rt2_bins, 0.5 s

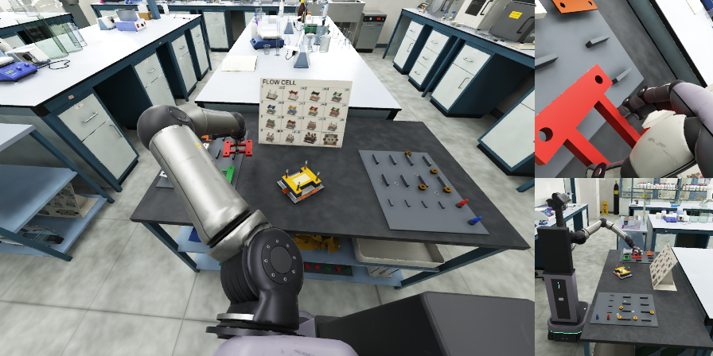R 228 -694 93, 1 0 -100, 13 -99 0, 51, tips 13 7 105, 20 71 105, 6 71 105, -8 36 47. Base. Head -86 49. Camera 56 -81 603, 5 -66 -75, -100 -7 0

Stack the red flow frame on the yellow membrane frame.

0 49 164 152 128 130 163 141 128 128 128 128 128 128 128 128 128 128 128 128 128 128 128 128 128
